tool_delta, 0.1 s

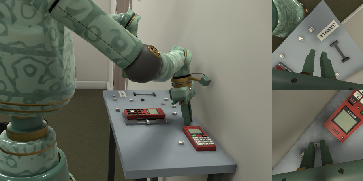R 200 399 930, 24 96 -12, -43 -1 -90, 14. L -17 315 1164, 0 100 -1, 70 1 71, 15. Base. Camera 1196, 2 31 95, 100 -6 0

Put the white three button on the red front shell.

R500500501500500500494 L500500500
